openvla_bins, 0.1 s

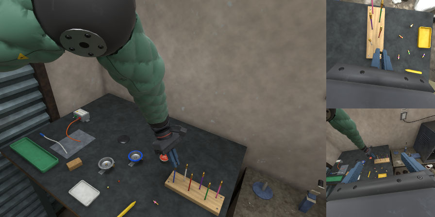R -26 122 116, 42 -14 90, 89 25 -38, 110. L 48 219 748, 34 92 22, -64 40 -65, 7. Camera 727, 6 -84 -54

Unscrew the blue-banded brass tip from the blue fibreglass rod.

129 128 128 128 128 128 255 128 128 128 128 111 117 0
